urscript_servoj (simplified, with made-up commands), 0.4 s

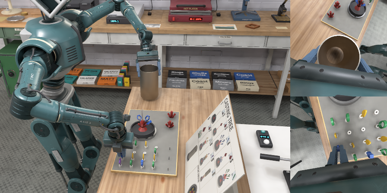R joints 92 75 -116 99 103 -61 -73, 402 -372 49, -1 27 -96, 100 0 -1, 9. L joints 114 52 -131 111 -61 35 -38, 455 147 148, 14 -54 -83, -96 -26 0, 99. Torso joints 482. Base. Camera 631 -1253 866, -12 85 -52, 99 13 -2
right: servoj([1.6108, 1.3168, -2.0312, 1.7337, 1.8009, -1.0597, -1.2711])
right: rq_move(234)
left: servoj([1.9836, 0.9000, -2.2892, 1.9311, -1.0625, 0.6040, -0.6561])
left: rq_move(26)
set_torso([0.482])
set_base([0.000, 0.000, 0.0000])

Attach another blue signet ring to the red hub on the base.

right: servoj([1.6268, 1.3324, -2.0196, 1.7570, 1.7890, -1.0807, -1.2630])
right: rq_move(241)
left: servoj([1.9906, 0.9055, -2.2887, 1.9365, -1.0621, 0.6076, -0.6549])
left: rq_move(56)
set_base([0.000, 0.000, -0.0002])
